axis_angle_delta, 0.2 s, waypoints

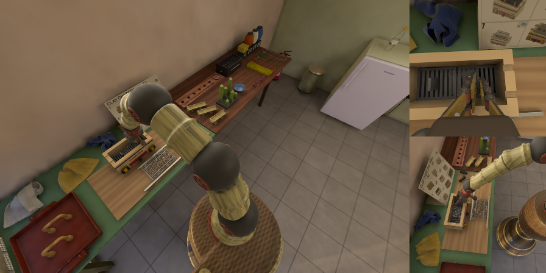R 737 98 98, 35 4 -94, 14 -99 0, 7. Base. Camera 36 145 953, 43 -38 -82, -66 -76 1

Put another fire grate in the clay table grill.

position: -0.1 0.0 -0.1; rotation: 0.00 0.87 -0.49 0.2; gripper: 0.0
base: 0.0 0.0 0.0
